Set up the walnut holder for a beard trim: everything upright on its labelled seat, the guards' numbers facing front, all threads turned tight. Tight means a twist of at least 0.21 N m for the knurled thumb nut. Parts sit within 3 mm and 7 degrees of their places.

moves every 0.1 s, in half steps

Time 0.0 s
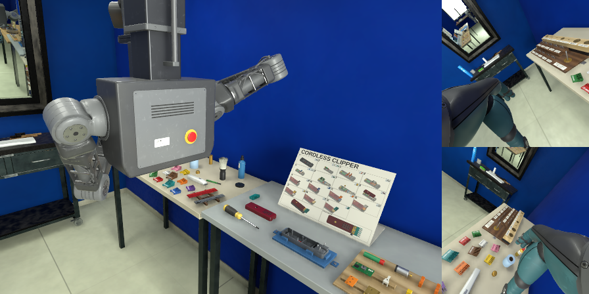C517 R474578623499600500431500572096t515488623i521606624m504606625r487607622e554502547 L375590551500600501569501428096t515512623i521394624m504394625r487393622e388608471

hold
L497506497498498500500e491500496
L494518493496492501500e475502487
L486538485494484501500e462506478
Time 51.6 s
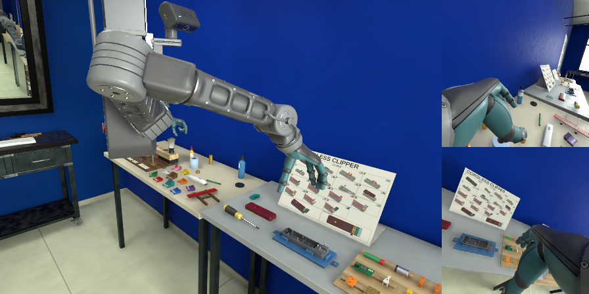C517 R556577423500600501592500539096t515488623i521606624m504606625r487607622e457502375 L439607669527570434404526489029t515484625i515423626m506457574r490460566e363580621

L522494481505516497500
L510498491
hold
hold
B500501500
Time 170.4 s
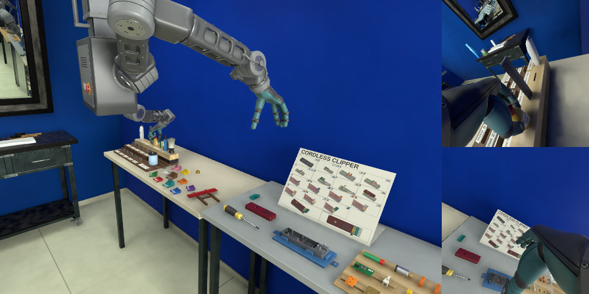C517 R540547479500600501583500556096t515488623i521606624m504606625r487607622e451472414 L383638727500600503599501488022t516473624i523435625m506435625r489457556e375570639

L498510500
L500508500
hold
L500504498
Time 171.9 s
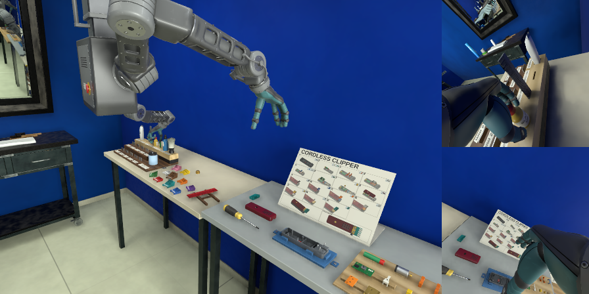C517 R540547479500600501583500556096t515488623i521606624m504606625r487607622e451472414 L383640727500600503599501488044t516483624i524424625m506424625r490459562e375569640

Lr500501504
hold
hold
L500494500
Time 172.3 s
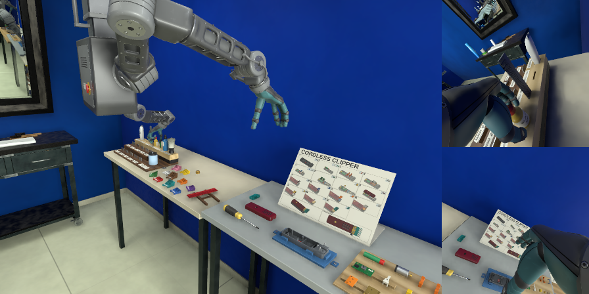C517 R540547479500600501583500556096t515488623i521606624m504606625r487607622e451472414 L383639727500600503599501488044t516483624i524424625m506424625r490460566e375569640

L500488500
L500476500
L500462500
L500452500t499499500
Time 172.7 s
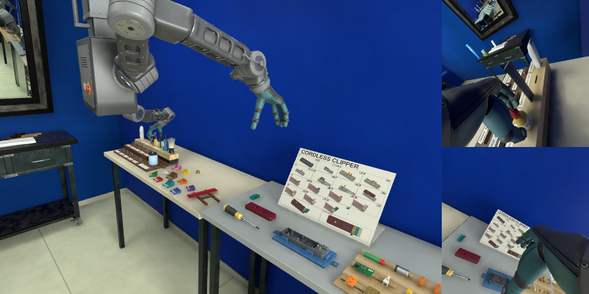C517 R540547479500600501583500556096t515488623i521606624m504606625r487607622e451472414 L383633727500600503599501488044t516483624i524424625m506424625r490460566e374571639

L502446500
L504444499500502502500
L509444494498506502500
L520444481498512500500
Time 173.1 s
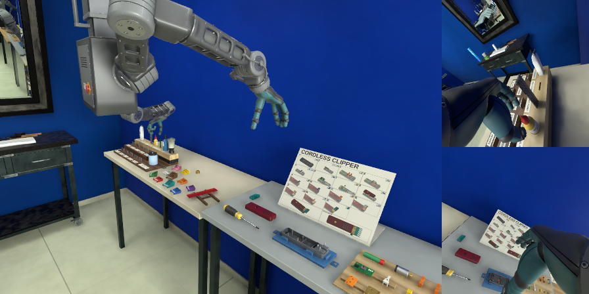C517 R540547479500600501583500556096t515488623i521606624m504606625r487607622e451472414 L384622726499600503599501485043t515483624i524424625m506424625r490460566e372572638

L538446467500522500500
L551452454500530500500
L561460445498534500500e482526465
L567466442498538500500
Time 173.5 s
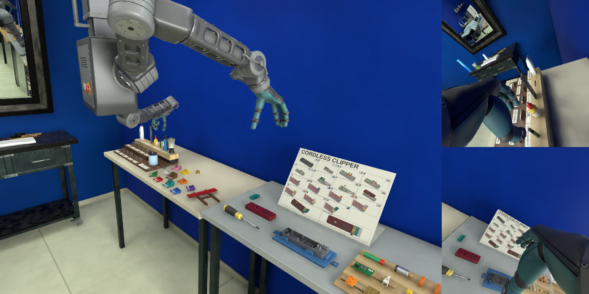C517 R540547479500600501583500556096t515488623i521606624m504606625r487607622e451472414 L395612716500600503593501464043t515483624i524424625m506424625r490460566e369577631

L564474440498538502500
L564486440498538500500
L566494440498538500500
L564500440500538500500
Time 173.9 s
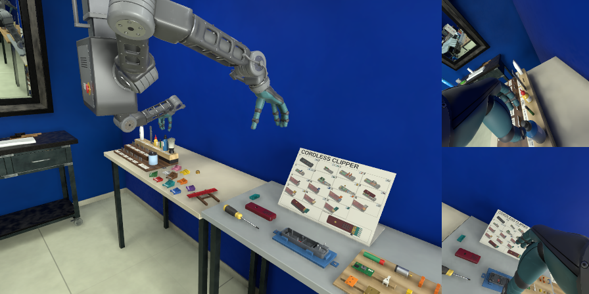C517 R540547479500600501583500556096t515488623i521606624m504606625r487607622e451472414 L408609703499600503580502440043t515483624i524424625m506424625r490460566e366581624

L566502440500538500500e488512474
L565506442500538500500e489510478
L565506442498538500500e491510479
L564510440498538500500e495510479
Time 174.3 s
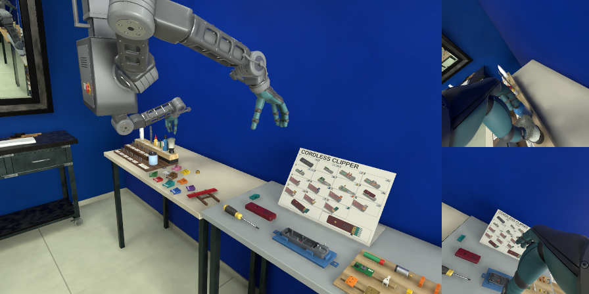C517 R540547479500600501583500556096t515488623i521606624m504606625r487607622e451472414 L422610691500600503561503420043t515483624i524424625m506424625r490460566e364584619

L564512440498538500500e496508480
L564520440500538500500e496508480
L565532442500538500500e496508480
L562550441498538500500e495508479
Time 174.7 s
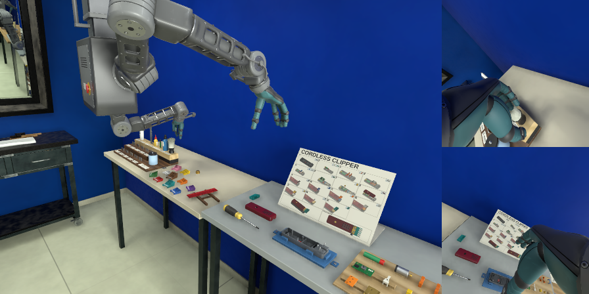C517 R540547479500600501583500556096t515488623i521606624m504606625r487607622e451472414 L435615678500600503537503407043t515483624i524424625m506424625r490460566e363586615

L560562441498538500500e495508479
L560570441500536500500e498506480
L561574443500536500500
L561574443500536498500
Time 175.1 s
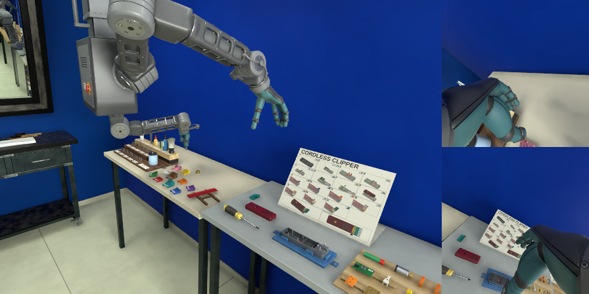C517 R540547479500600501583500556096t515488623i521606624m504606625r487607622e451472414 L448629666499600503511503401043t515483624i524424625m506424625r490460566e363587611

L561572443500538498500
L560572441500538500500
L561572443500536500500
L556570448500532500500
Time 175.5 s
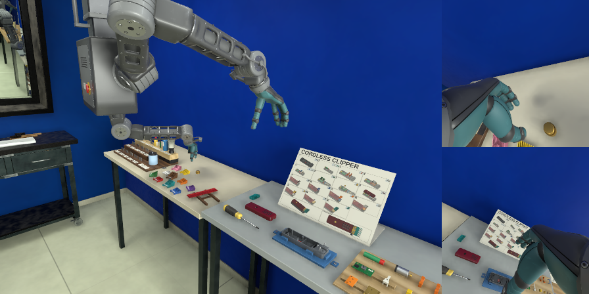C517 R540547479500600501583500556096t515488623i521606624m504606625r487607622e451472414 L461645654500600503485503401043t515483624i524424625m506424625r490460566e367588608

L547568456498528500500
L534556470498522498500e518498506
L517540484500512498500e507496515
L505522495e503496512
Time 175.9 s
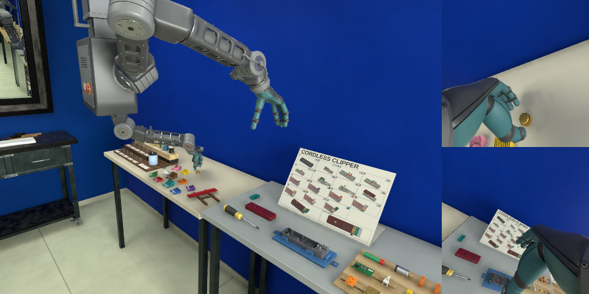C517 R540547479500600501583500556096t515488623i521606624m504606625r487607622e451472414 L467654649500600503472503404043t515483624i524424625m506424625r490460566e371587608

hold
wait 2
Lt500499500i500501500
L500502502t501497500m500501500
L501508504t501491499i500504500m500504500r500500498
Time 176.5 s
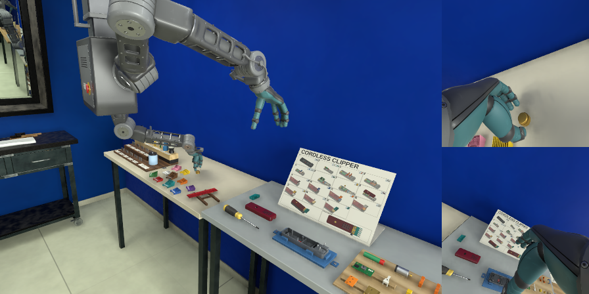C517 R540547479500600501583500556096t515488623i521606624m504606625r487607622e451472414 L467656649500600503472503404042t515482624i524424625m506424625r490460566e371587609

L503510503t500496500i500502500m500501500r500501500
L503510503t500502500i500499500r500500501
L502510502i500499500
L502512502i500499500
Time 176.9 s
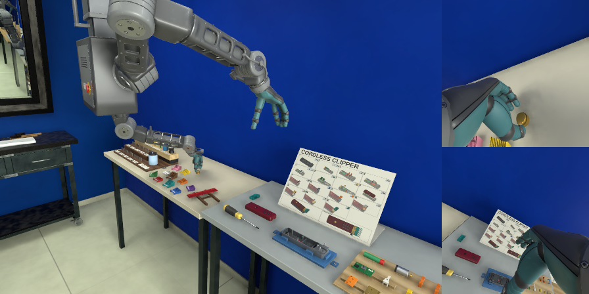C517 R540547479500600501583500556096t515488623i521606624m504606625r487607622e451472414 L467658649500600503472503404039t515480624i524425625m506426625r490460566e372587609

L500512500e503496512
L500512500e502496516
L498512502e501496514
L500514500e502498508
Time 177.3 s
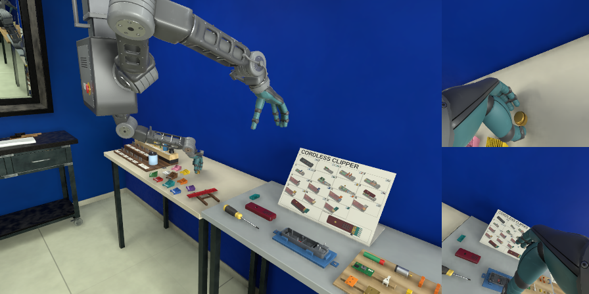C517 R540547479500600501583500556096t515488623i521606624m504606625r487607622e451472414 L468660649501600503472503404040t515481624i524425625m506425625r490460566e373586611

L500512500e503498503
L500510500
L500510500
L500500500
